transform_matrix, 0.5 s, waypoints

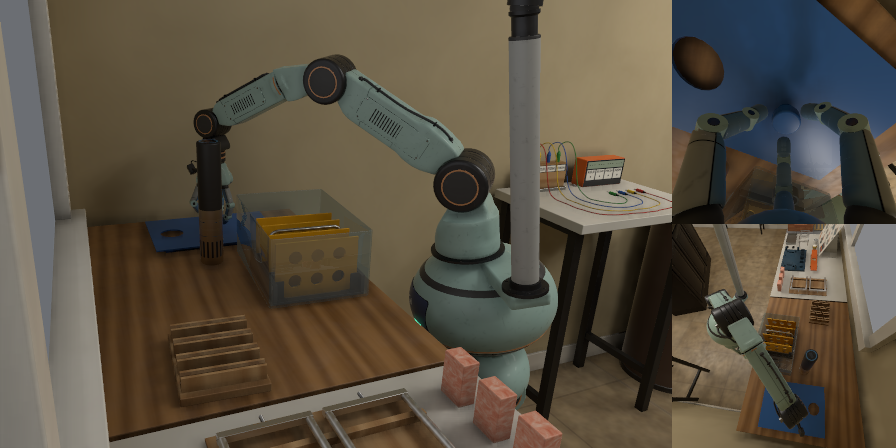R 543 -290 48, 0 1 -100, -95 -32 0, 45, tips 0 -30 146, 27 15 147, -27 15 147. Base. Camera 384 1204 553, -10 -94 -33, -99 10 4
matrix: 0.322 -0.947 0.000 0.543 -0.947 -0.322 0.006 -0.290 -0.005 -0.002 -1.000 0.048; gripper: 0.045; thumb: 0.000 -0.030 0.146; index: 0.027 0.015 0.147; middle: -0.027 0.015 0.147
base: 0.000 0.000 0.000

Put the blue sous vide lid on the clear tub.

matrix: 0.323 -0.946 0.000 0.543 -0.946 -0.323 -0.003 -0.290 0.003 0.002 -1.000 0.038; gripper: 0.013; thumb: 0.000 0.000 0.134; index: -0.008 -0.004 0.127; middle: 0.007 -0.004 0.128
base: 0.000 -0.001 -0.001
